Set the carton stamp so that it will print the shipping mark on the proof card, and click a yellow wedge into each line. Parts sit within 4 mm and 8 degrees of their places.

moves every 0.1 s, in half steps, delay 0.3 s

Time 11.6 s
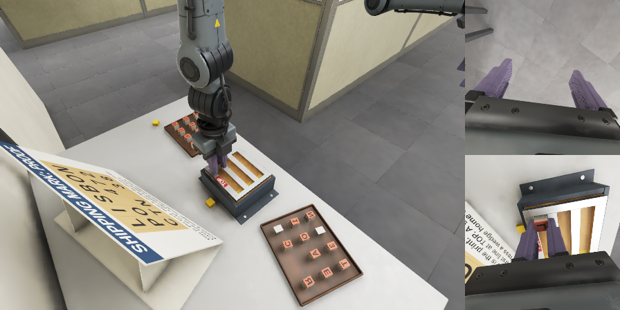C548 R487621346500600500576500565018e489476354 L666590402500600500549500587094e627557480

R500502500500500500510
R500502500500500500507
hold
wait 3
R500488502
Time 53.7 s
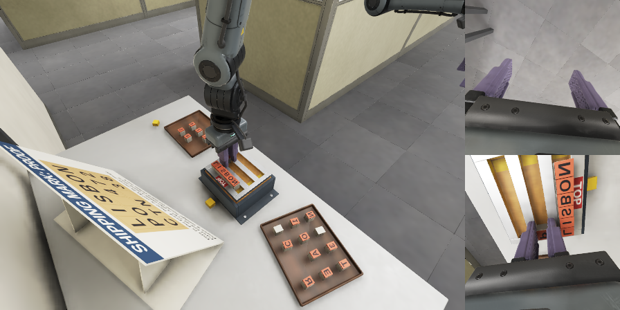C548 R494622352500600500424500436018e509479343 L666590402500600500549500587094e627558480

hold
R500486498500504500500
R505464495500510500500
R517456481500534500508e535456500
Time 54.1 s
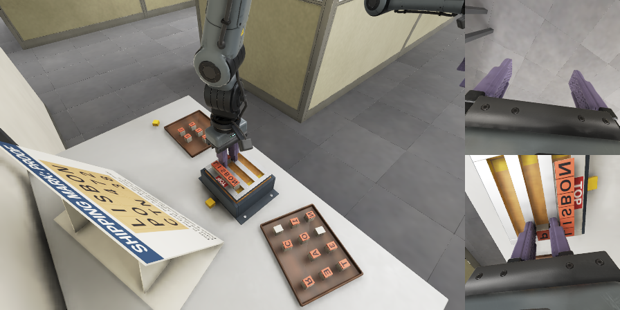C548 R494622353500600500424500435025e509479343 L666590402500600500549500587094e627558480

R533464464500568500500
R544480452502590500500
R548494449502600500500
R548506449500602502500
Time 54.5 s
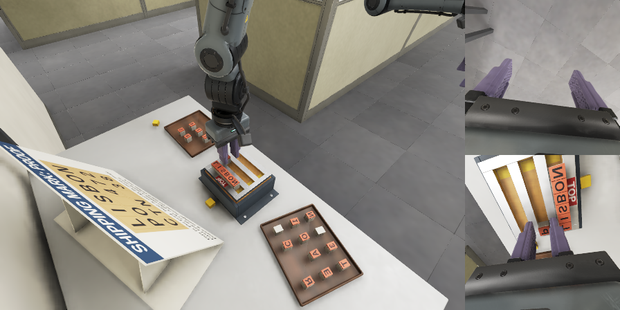C548 R496616351500600500416500446025e513473343 L666590402500600500549500587094e627558480

R548512449500600502500
R549514447500600500500
R547514447500602500500
R546514449500602500500e478530499
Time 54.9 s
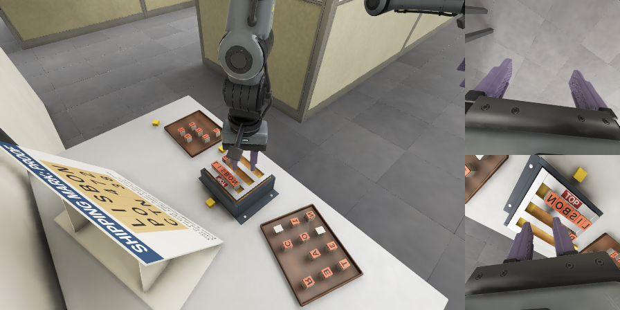C548 R506614340500600500401500516033e512469345 L666590402500600500549500587094e627557480

R548514449500602500500e480536498
R548516449500602500500
R549516447500600502500
R548516449500600502500
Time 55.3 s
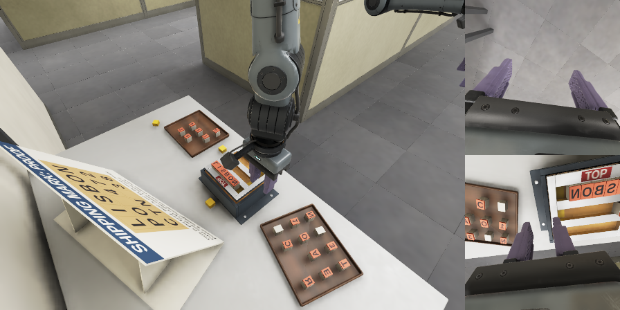C548 R516617328500600500441500580033e506474345 L666590402500600500549500587094e627557480

R549514447500602500500
R546516449500602500500
R546520449500600500500
R543528454500590500500
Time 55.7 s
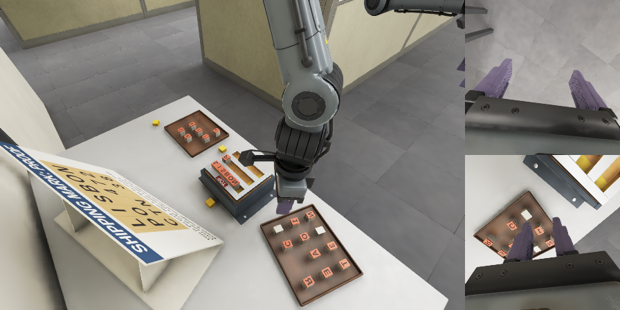C548 R527621316500600500514500599033e501486345 L666590402500600500549500587094e627557480

R535534463500574502500
R522534476500550502500
R510528490498522500500
R503520497498504500500
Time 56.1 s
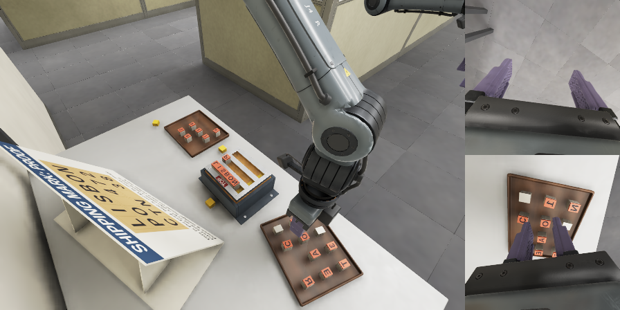C548 R537625305501600501578499563033e499507346 L666590402500600500549500587094e627557480

hold
hold
hold
hold
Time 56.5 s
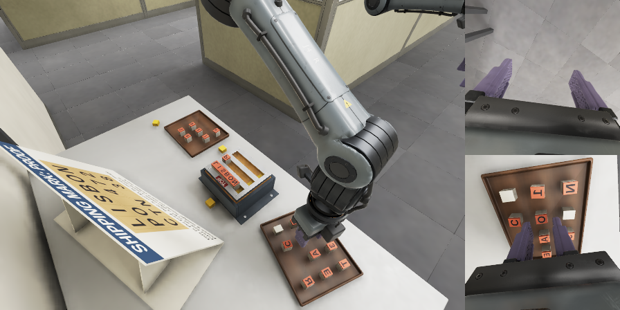C548 R540632302500600500590500543033e502519348 L666590402500600500549500587094e627557480

hold
R500512500500506500500
R498524500500510500500
R500526502500508500500
R500520502500502500478
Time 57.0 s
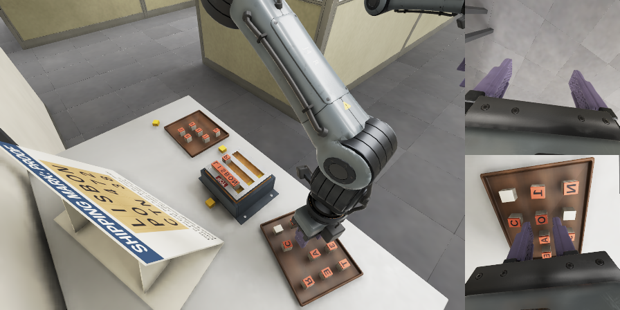C548 R541632302500600500590500543033e502519348 L666590402500600500549500587094e627557480

R500512500500500500500
hold
hold
hold
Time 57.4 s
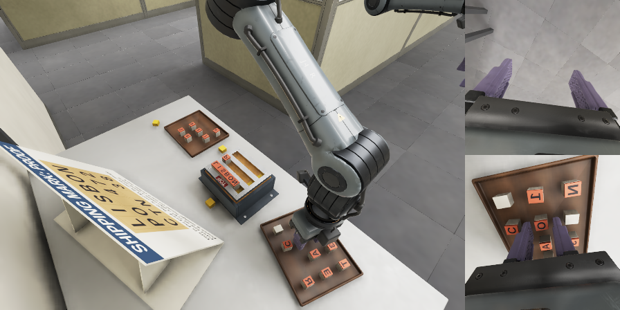C548 R540637302500600500592500539033e503524349 L666590402500600500549500587094e627557480

hold
R500494502
R495470505500500500490
R485444511500498500500
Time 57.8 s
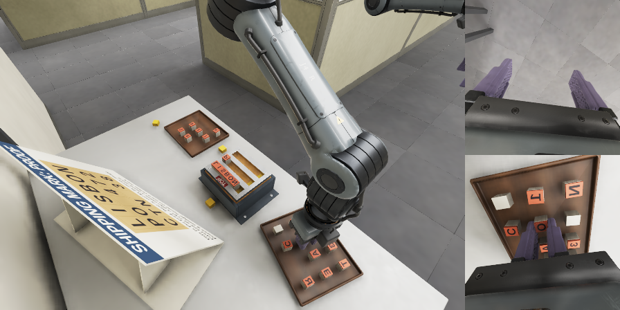C548 R540637302500600500592500539019e503524349 L666590402500600500549500587094e627557480

R467434529500492500500
R449436554500488500500e492336480 Le500500498
R433450577502486500500e518332486
R418462590502486498500e520362501
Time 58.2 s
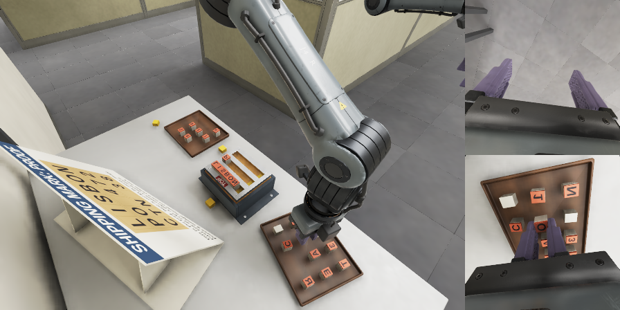C548 R539631304500600500592500539018e500516348 L666590402500600500549500587094e627557480

R410472597502484498500
R411476593500482500500
R412482591500482500500
R414486591500484500500
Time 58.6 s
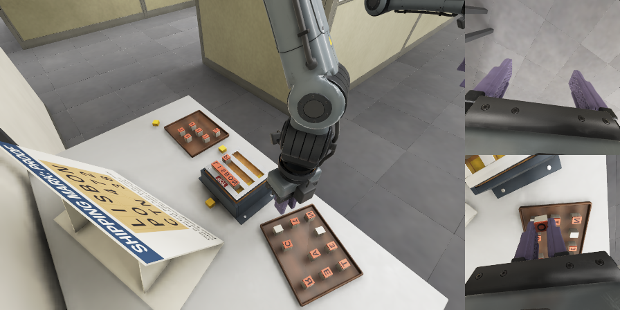C548 R525619319500600500587500549018e501483345 L666590402500600500549500587094e627558480

R425496579500486500500
R443508561500488500500
R467518536502492500500
R489522514
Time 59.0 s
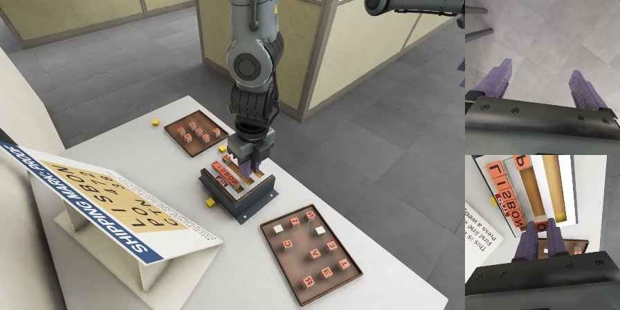C548 R505615340500600500580500560018e503470348 L666590402500600500549500587094e627557480

R498516502
R500506500
hold
hold
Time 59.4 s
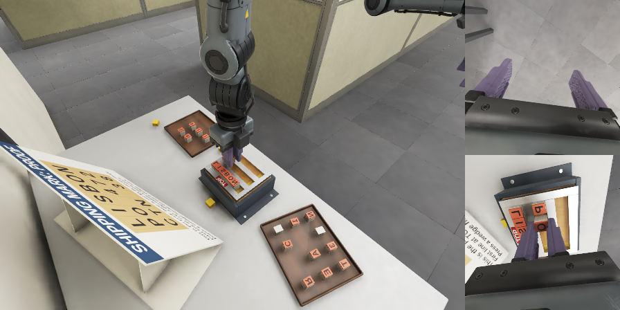C548 R497618349500600500577500564018e502472347 L666590402500600500549500587094e627557480

R500502500
R498506502
R498510502
R500510500
R500512500
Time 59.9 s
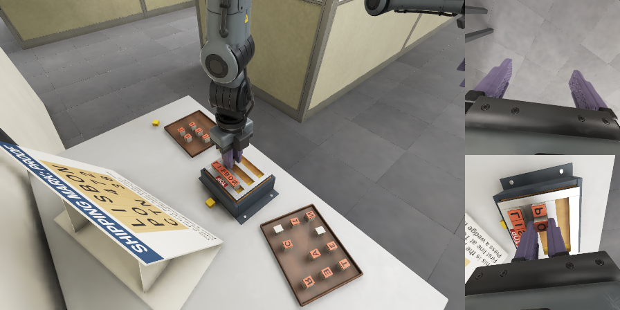C548 R497619349500600500577500564018e501473347 L666590402500600500549500587094e627557480

R498512502
R497508503
hold
hold
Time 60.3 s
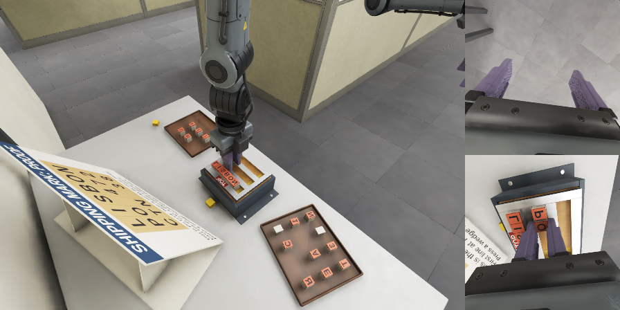C548 R497622349500600500577500564018e501476347 L666590402500600500549500587094e627557480

R500500500500500500510
R500500500500500500507
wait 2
R500496500
R502476498
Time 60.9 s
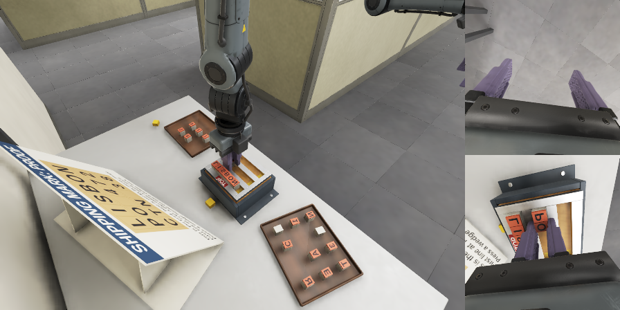C548 R497622349500600500577500564018e500477347 L666590402500600500549500587094e627558480

R506456491500502500508
R522452468500506500500e526452504
R541460444500512498500e520462504
R555490422500518500500e502496500
